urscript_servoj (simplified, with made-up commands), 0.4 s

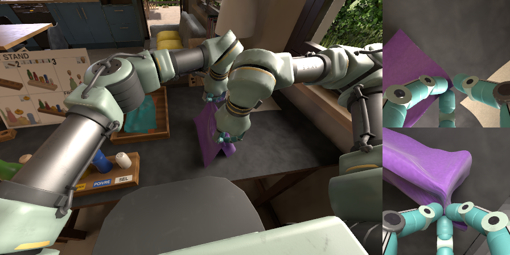R joints 102 43 -85 139 -120 113 64, 357 -167 113, 15 1 -99, -98 9 -15, 4, tips 0 -13 147, 8 3 146, -8 2 146. L joints 98 -15 -88 62 -136 102 40, 567 -187 117, 37 -7 -93, 92 -9 38, 8, tips 0 18 147, 7 -3 146, -9 -4 146. Torso joints 244. Base. Head -10 48. Camera 103 -16 478, 65 -11 -75, -17 -98 0
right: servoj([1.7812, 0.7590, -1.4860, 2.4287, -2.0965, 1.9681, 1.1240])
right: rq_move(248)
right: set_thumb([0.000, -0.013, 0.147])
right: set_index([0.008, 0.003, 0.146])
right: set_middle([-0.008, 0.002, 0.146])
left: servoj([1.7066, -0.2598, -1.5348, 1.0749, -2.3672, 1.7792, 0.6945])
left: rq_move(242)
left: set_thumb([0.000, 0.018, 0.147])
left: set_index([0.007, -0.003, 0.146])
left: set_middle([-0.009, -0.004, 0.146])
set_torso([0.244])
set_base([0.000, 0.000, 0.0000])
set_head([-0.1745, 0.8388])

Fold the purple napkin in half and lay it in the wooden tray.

right: servoj([1.8447, 0.7519, -1.4390, 2.3879, -2.0301, 1.9934, 1.0734])
right: rq_move(255)
right: set_thumb([0.000, -0.012, 0.147])
right: set_index([0.004, 0.002, 0.144])
right: set_middle([-0.004, 0.002, 0.144])
left: servoj([1.7630, -0.2377, -1.5163, 1.0776, -2.3432, 1.8067, 0.6768])
left: rq_move(255)
left: set_thumb([0.000, 0.017, 0.146])
left: set_index([0.004, -0.002, 0.145])
left: set_middle([-0.004, -0.002, 0.144])
set_base([0.000, 0.000, 0.0001])
set_head([-0.1761, 0.8389])
